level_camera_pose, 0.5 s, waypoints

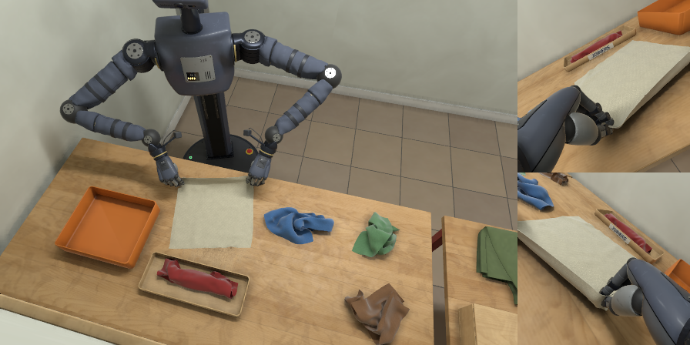R -337 1175 692, 28 96 -7, 30 -16 -94, 0, tips 6 47 123, 18 46 124, 6 46 63, -10 42 56, -22 42 51. L -50 1172 699, -28 96 -6, 29 15 95, 0, tips 15 -41 125, 23 -52 126, 4 -47 125, -12 -47 122, -27 -49 109. Base. Camera 1219, -1 85 53, 100 1 0
R416794423528596493530484406000t500500500i500500500m500500500r500500500l500500500 L488793425472596494529515595000t500500500i500500500m500500500r500500500l500500500 B500500500

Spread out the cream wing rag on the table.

R416799432528596493530484406000t511513496i502487494m500499499 L488798434472596494529515595000t502483494i498511496m501504498r500499500 B499500500
